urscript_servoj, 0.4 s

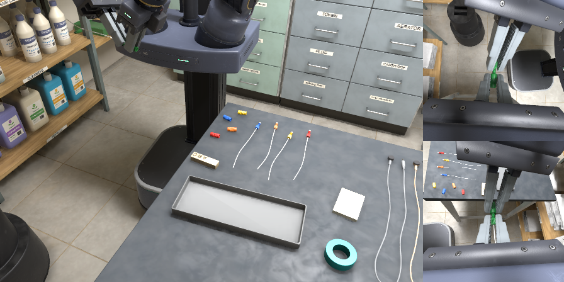R joints -23 25 1 106 22 28 93, 467 45 1054, 28 61 -74, 96 -9 28, 8. L joints -16 28 -9 89 14 67 86, 474 78 1051, -7 -47 -88, -99 14 1, 11. Torso joints 517. Camera 1110 507 1399, -71 -27 -65, -35 94 0
servoj([-0.4057, 0.4314, 0.0167, 1.8509, 0.3830, 0.4896, 1.6184]) # right
rq_move(237) # right
servoj([-0.2862, 0.4845, -0.1486, 1.5517, 0.2436, 1.1696, 1.4963]) # left
rq_move(230) # left
set_torso([0.517])

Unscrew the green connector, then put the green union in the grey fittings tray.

servoj([-0.1029, 0.4500, 0.4206, 2.2286, 0.0946, -0.4124, 1.2216]) # right
rq_move(255) # right
servoj([-0.2906, 0.4803, -0.1503, 1.5575, 0.2396, 1.1590, 1.5010]) # left
rq_move(255) # left
